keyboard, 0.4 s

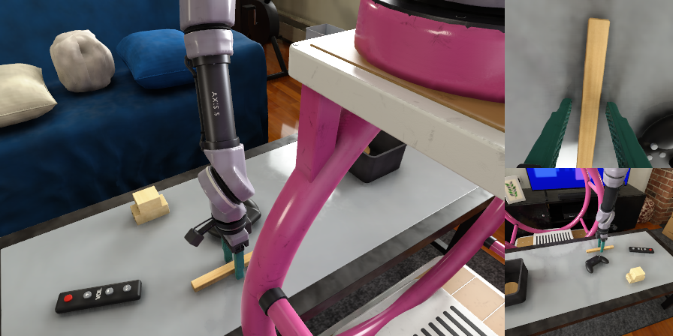R -51 645 463, 0 100 0, -51 0 86, 43. Camera 662, -1 62 78, 100 1 0

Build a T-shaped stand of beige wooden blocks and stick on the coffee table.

> a1 f1 x31
